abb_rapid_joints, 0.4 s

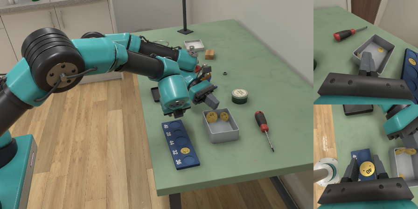R joints -19 53 79 25 35 90, 715 58 107, 16 61 -77, 99 -7 15, 39. L joints 1 68 46 61 52 75, 876 88 71, 42 -84 -33, -89 -45 1, 0. Camera 515 -798 726, 13 82 -56, 97 -21 -9
T_ROB_R: MoveAbsJ [-19.3,53.4,78.6,24.6,35.3,90.4], vmax, fine, tool0;
T_ROB_R: g_MoveTo 39.1;
T_ROB_L: MoveAbsJ [1.4,68.4,46.3,61.4,51.7,75.2], vmax, fine, tool0;
T_ROB_L: g_MoveTo 0.0;

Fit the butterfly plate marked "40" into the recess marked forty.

T_ROB_R: MoveAbsJ [-19.0,57.4,78.3,33.9,31.0,94.8], vmax, fine, tool0;
T_ROB_R: g_MoveTo 36.7;
T_ROB_L: MoveAbsJ [1.4,68.9,46.3,60.6,51.4,75.6], vmax, fine, tool0;
T_ROB_L: g_MoveTo 0.2;
